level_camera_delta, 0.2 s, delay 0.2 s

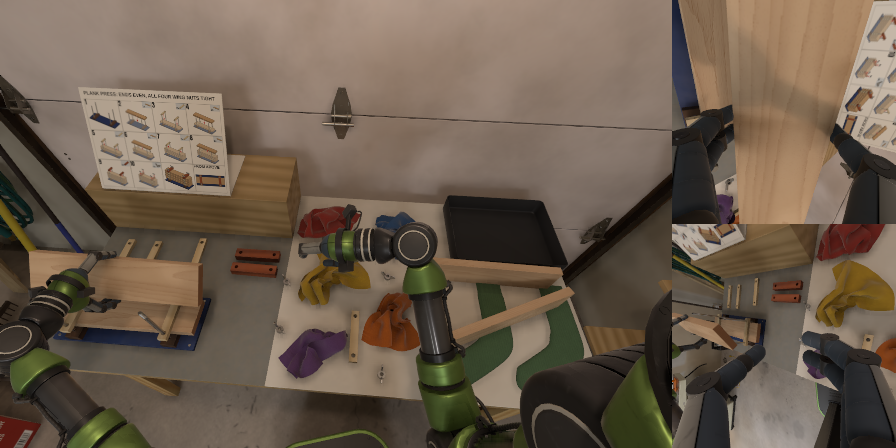R -40 606 379, -52 79 33, 85 50 16, 40, tips 0 -29 146, 12 28 147, -12 28 146. L -539 705 378, 3 75 67, 5 -67 74, 93, tips 0 54 145, 12 -56 147, -12 -56 147. Base. Camera 977, 0 79 61, 100 0 0

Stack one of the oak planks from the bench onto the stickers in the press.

R500500499t500500500i500500500m500500500 L452545498505499500485t500462495i500534498m500534498 B500500500
